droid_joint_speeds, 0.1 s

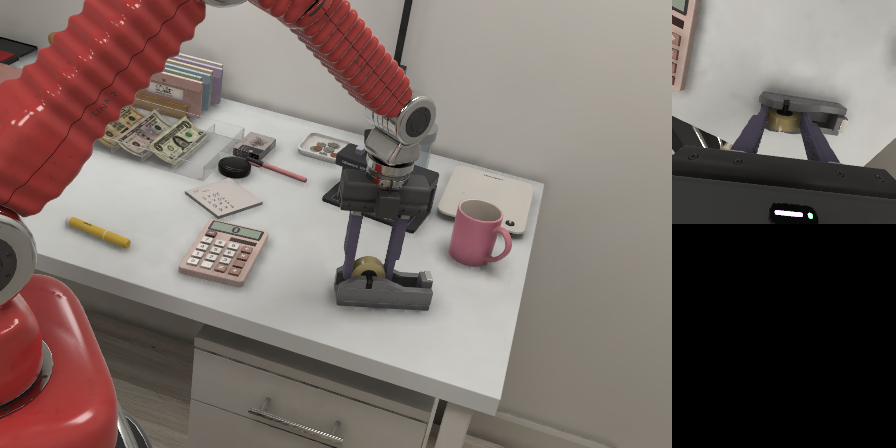R joints -9 37 95 -1 49 -59, 607 91 52, -1 -1 -100, 93 -37 -1, 53. Camera -38 -799 784, 46 72 -51, 88 -46 14

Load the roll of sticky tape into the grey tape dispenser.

[0.00, 0.02, 0.01, 0.00, -0.03, 0.00, 0.67]
